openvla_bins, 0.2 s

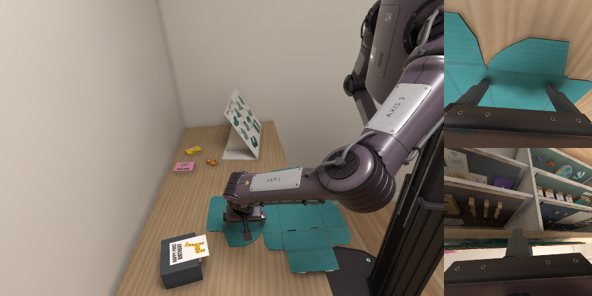R 422 191 897, -63 76 11, 37 43 -82, 0. L 83 269 832, 12 60 79, -99 7 10, 110. Base. Camera 1494, -11 -86 -50

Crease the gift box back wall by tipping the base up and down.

116 104 112 128 128 128 1 128 128 128 128 128 128 255 128 128 128
